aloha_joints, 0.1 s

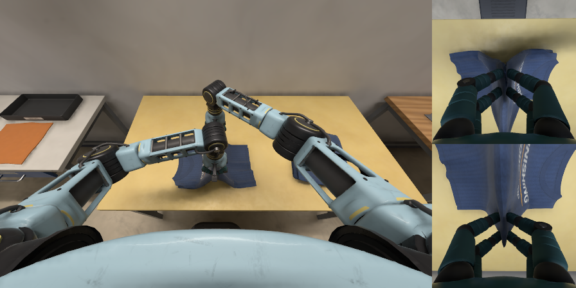R joints 67 -1 -75 49 62 -86 -43, 550 3 193, 0 0 -100, -1 100 0, 4, tips 19 -11 128, 19 9 128, -19 9 129, -19 -9 128. L joints 51 19 -77 107 -125 99 170, 355 4 194, 0 0 -100, 2 100 0, 2, tips 18 11 128, 19 -7 127, -19 -9 128, -19 10 128. Torso joints 858. Base. Head 0 57. Camera 124 0 744, 54 0 -84, 0 -100 0
[0.897, 0.332, -1.343, 1.874, -2.186, 1.727, 2.967, 0.01, 0.018, 0.011, 0.128, 0.019, -0.007, 0.127, -0.019, -0.009, 0.128, -0.019, 0.010, 0.128, 1.173, -0.019, -1.301, 0.854, 1.089, -1.505, -0.743, 0.03, 0.019, -0.011, 0.128, 0.019, 0.009, 0.128, -0.019, 0.009, 0.129, -0.019, -0.009, 0.128, 0.858, 0.000, 0.000, 0.000, -0.001, 1.000]

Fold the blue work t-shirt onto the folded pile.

[0.901, 0.333, -1.340, 1.880, -2.181, 1.733, 2.971, 0.00, 0.018, -0.013, 0.114, 0.019, 0.026, 0.103, -0.019, 0.026, 0.102, -0.019, -0.025, 0.102, 1.179, -0.021, -1.304, 0.852, 1.095, -1.508, -0.742, 0.00, 0.019, 0.013, 0.114, 0.019, -0.025, 0.103, -0.019, -0.026, 0.102, -0.019, 0.025, 0.102, 0.882, 0.000, 0.000, 0.000, -0.003, 1.000]
